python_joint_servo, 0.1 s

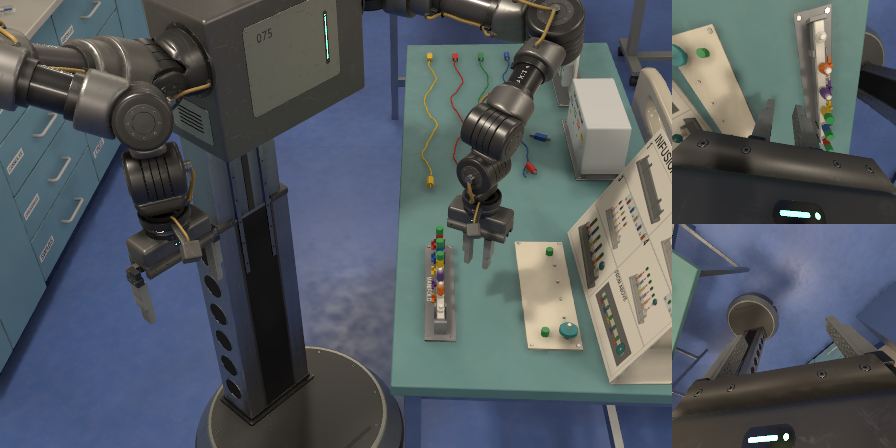R joints -19 123 17 139 -62 16 153, 334 -425 342, 0 0 -100, 0 -100 0, 110. L joints 87 16 -114 104 -66 -8 -79, 456 129 115, -1 0 -100, -97 -25 1, 26. Torso joints 893. Camera 1141 -855 1138, -58 53 -62, 71 70 -6
right.servo_j([-0.338, 2.149, 0.292, 2.420, -1.087, 0.276, 2.673])
right.gripper.move(0.110)
left.servo_j([1.520, 0.288, -1.993, 1.822, -1.159, -0.146, -1.375])
left.gripper.move(0.026)
torso.move(0.893)

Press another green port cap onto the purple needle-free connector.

right.servo_j([-0.339, 2.149, 0.292, 2.420, -1.087, 0.276, 2.673])
left.servo_j([1.504, 0.282, -1.952, 1.645, -1.177, -0.095, -1.182])
